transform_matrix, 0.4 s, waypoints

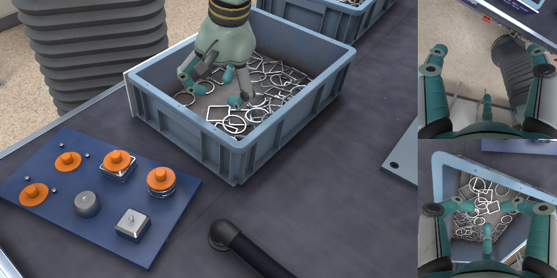R 241 -622 144, -5 6 -100, -41 91 8, 48, tips 0 -32 133, 28 16 133, -28 16 133. L 482 108 377, 0 0 -100, 0 -100 0, 142, tips 0 82 147, 71 -41 147, -71 -41 147. Base. Camera 117 -1097 546, 15 67 -73, 98 -21 0
right matrix: -0.910 -0.412 -0.048 0.241 -0.414 0.908 0.063 -0.622 0.018 0.077 -0.997 0.144; gripper: 0.048; thumb: 0.000 -0.032 0.133; index: 0.028 0.016 0.133; middle: -0.028 0.016 0.133
left matrix: 1.000 0.001 -0.002 0.482 0.001 -1.000 0.002 0.108 -0.002 -0.002 -1.000 0.377; gripper: 0.142; thumb: 0.000 0.082 0.147; index: 0.071 -0.041 0.147; middle: -0.071 -0.041 0.147
base: 0.000 0.000 0.000

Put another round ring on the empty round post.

right matrix: -0.901 -0.430 -0.059 0.285 -0.434 0.897 0.086 -0.590 0.016 0.103 -0.995 0.067
left matrix: 1.000 0.002 -0.002 0.481 0.002 -1.000 0.001 0.108 -0.002 -0.001 -1.000 0.377
